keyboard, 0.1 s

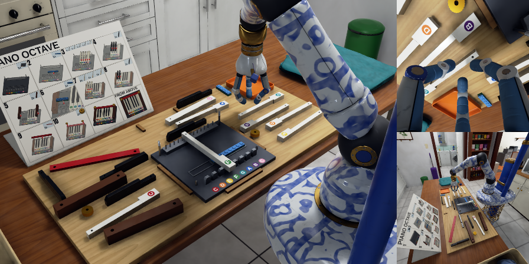R 141 673 1087, 1 100 0, -86 1 51, 27, tips 0 -22 147, 18 10 146, -19 10 147. Base. Camera 765, -1 59 81, 100 2 0

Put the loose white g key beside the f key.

> d10 f5 w15 e5
